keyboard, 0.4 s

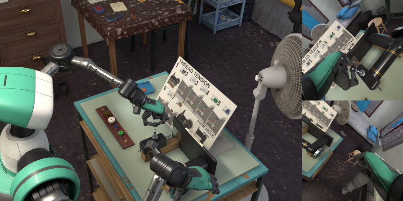R 122 872 613, 0 100 0, 87 0 50, 96, tips 15 -12 123, 21 106 124, 4 106 125, -13 107 122, -28 104 102. L 22 1033 1060, 0 100 -1, -98 0 -18, 11, tips 17 -28 107, 18 -64 108, 6 -45 65, -10 -42 58, -22 -41 52. Base. Camera 1222, 0 65 76, 100 0 0

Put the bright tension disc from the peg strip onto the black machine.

L> a1 f20 s1 x11
